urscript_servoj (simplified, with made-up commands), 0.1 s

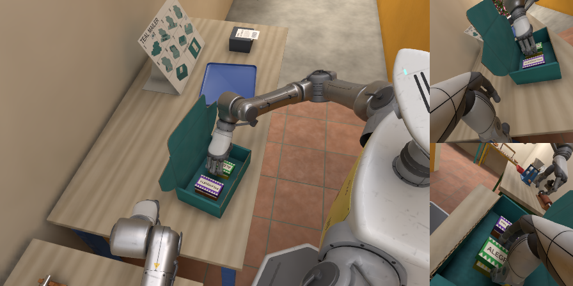R joints 35 48 -45 120 79 -69 -31, 504 -122 45, 0 0 -100, -6 100 0, 40, tips 14 20 134, 25 77 136, 7 77 135, -11 75 131. L joints 36 67 -44 132 64 -58 14, 533 206 138, 0 0 -100, -59 81 0, 28, tips 15 -20 122, 16 -82 124, 7 -47 80, -11 -44 71. Torso joints 713. Base. Camera 194 414 957, 33 -53 -78, -87 -50 -3
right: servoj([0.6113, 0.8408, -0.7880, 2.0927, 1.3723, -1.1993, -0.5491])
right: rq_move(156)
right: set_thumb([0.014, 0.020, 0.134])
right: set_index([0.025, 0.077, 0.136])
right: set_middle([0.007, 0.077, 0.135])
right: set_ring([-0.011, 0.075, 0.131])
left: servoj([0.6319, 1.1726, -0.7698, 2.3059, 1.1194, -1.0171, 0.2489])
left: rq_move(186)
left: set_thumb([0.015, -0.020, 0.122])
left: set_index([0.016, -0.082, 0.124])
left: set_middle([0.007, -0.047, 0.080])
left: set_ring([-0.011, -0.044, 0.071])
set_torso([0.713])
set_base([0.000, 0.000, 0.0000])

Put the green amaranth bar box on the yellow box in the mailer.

right: servoj([0.6120, 0.8418, -0.7873, 2.0944, 1.3734, -1.1998, -0.5463])
right: rq_move(172)
right: set_thumb([0.014, 0.023, 0.134])
right: set_index([0.025, 0.076, 0.135])
right: set_ring([-0.012, 0.076, 0.132])
left: servoj([0.6320, 1.1731, -0.7694, 2.3069, 1.1195, -1.0174, 0.2496])
left: rq_move(184)
left: set_thumb([0.015, -0.019, 0.123])
left: set_ring([-0.011, -0.044, 0.070])
set_base([0.000, 0.000, 0.0001])
